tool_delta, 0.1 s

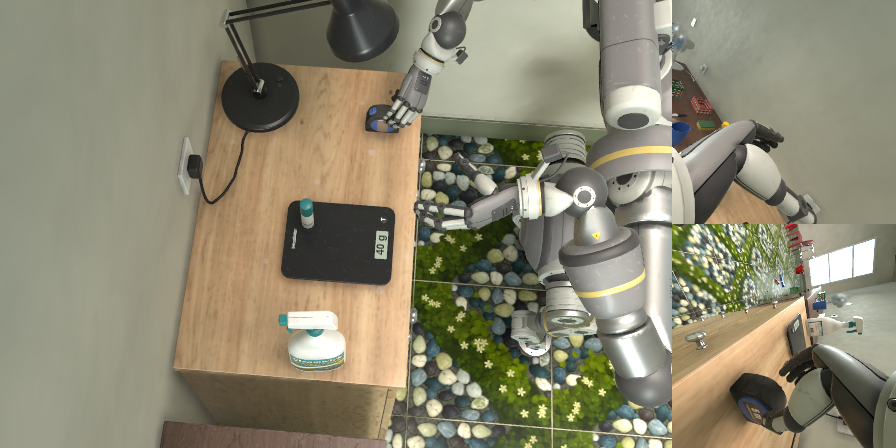R 110 1606 930, -58 81 2, -3 0 -100, 48, tips 12 9 105, 18 69 106, 3 70 105, -10 70 102, -23 72 91. L 142 1178 560, -79 19 59, 59 -1 80, 81, tips 13 10 103, 18 -89 104, 3 -89 105, -11 -90 102, -24 -88 86. Camera 2477, -1 92 39, 100 1 0

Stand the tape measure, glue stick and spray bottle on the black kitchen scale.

R500499524500500500501t500500500i500500500m500500500r500500500l500500500 L500500500
